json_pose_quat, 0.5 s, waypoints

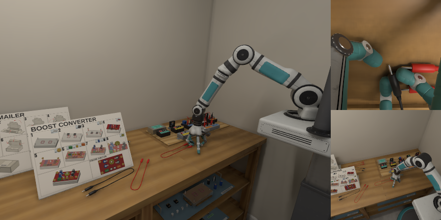R 544 208 4, 0 0 -100, 82 58 0, 27, tips 0 -21 133, 110 -36 132, 13 17 133, -13 18 133, -113 -37 129. Base. Camera -198 1065 570, 75 -59 -28, -61 -79 4
{"arm": {"position": [0.544, 0.208, 0.004], "rotation": [0.001, -0.461, -0.888, -0.001], "gripper": 0.027, "thumb": [0.000, -0.021, 0.133], "index": [0.110, -0.036, 0.132], "middle": [0.013, 0.017, 0.133], "ring": [-0.013, 0.018, 0.133], "little": [-0.113, -0.037, 0.129]}, "base": [0.000, 0.000, 0.000]}

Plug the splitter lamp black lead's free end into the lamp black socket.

{"arm": {"position": [0.489, 0.153, 0.005], "rotation": [0.001, -0.460, -0.888, -0.001], "gripper": 0.025, "index": [0.114, -0.037, 0.128], "middle": [0.010, 0.016, 0.132], "ring": [-0.011, 0.017, 0.132], "little": [-0.114, -0.038, 0.128]}}
